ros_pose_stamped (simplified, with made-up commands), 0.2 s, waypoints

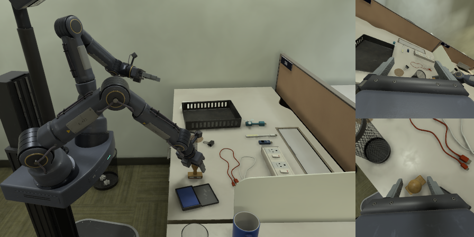R 572 105 52, 20 44 -88, 91 -42 0, 66. L 315 424 345, 97 3 -24, 13 -91 40, 110. Camera 716 -872 796, -20 87 -45, 98 21 -3
right_pose: {position: {x: 0.5718, y: 0.1050, z: 0.0515}, orientation: {x: -0.816, y: -0.522, z: -0.208, w: 0.134}}
right_gripper: {position: 0.0659}
left_pose: {position: {x: 0.3150, y: 0.4241, z: 0.3446}, orientation: {x: 0.769, y: 0.176, z: 0.603, w: 0.121}}
left_gripper: {position: 0.1100}

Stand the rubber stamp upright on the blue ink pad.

right_pose: {position: {x: 0.5719, y: 0.1047, z: 0.0514}, orientation: {x: -0.816, y: -0.523, z: -0.209, w: 0.134}}
right_gripper: {position: 0.0259}
left_pose: {position: {x: 0.3152, y: 0.4241, z: 0.3446}, orientation: {x: 0.769, y: 0.176, z: 0.603, w: 0.120}}
